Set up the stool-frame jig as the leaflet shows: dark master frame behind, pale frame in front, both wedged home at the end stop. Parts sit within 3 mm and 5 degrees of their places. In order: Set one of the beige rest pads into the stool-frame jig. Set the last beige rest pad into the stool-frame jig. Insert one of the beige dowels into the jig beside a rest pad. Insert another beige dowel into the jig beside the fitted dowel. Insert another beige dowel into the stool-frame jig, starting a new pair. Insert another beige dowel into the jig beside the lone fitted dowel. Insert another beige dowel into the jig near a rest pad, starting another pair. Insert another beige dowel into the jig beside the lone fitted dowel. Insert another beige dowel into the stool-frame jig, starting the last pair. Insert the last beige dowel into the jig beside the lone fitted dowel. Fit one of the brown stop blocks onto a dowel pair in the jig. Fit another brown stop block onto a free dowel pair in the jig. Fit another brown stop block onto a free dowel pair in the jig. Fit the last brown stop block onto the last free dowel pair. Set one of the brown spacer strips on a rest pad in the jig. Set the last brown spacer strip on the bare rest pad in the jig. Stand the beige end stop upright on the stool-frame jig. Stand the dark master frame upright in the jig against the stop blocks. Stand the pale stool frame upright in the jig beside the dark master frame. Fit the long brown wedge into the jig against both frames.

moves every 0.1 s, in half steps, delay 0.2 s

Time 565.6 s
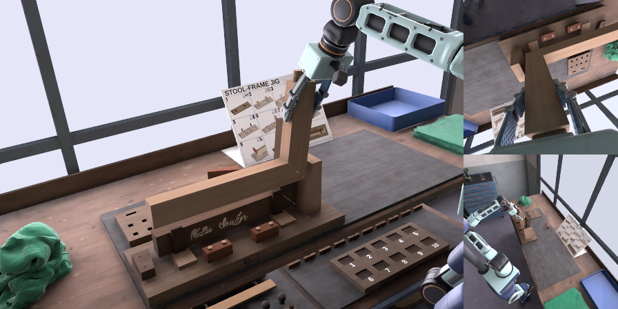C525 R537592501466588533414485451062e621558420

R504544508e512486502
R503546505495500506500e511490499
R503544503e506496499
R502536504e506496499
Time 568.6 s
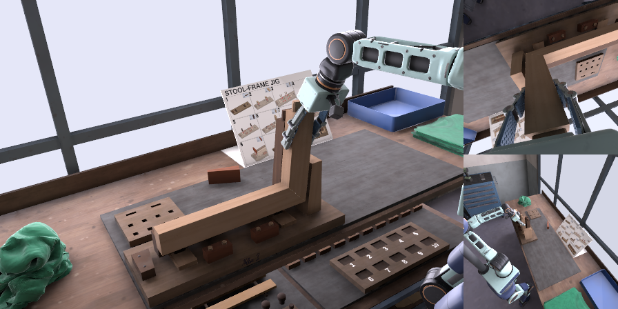C525 R537612505467589533414487451062e622557419

R503506503498500509500e503496503
R500506500e506496499
R501506498e506498499
R503508500e504498501
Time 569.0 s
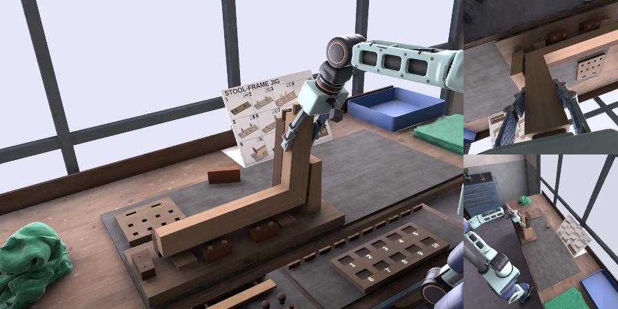C525 R537614506467588534414487450062e621558419

R503508500e507494501
R503508500e507494501
R503508500e504496501
R503510500e503496503
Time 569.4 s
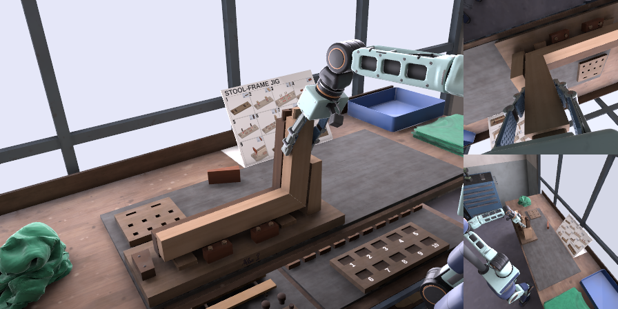C525 R538618506467588534414487450062e621559419

R503512500e503496503
R503508500e503496503
R503500500e503492505
Re505494504
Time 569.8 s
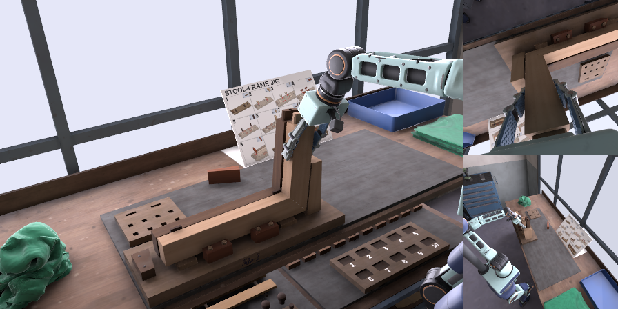C525 R538622506467588533414487450062e621560419

Re503492503
Re503492503
Re503490503
Re502490504
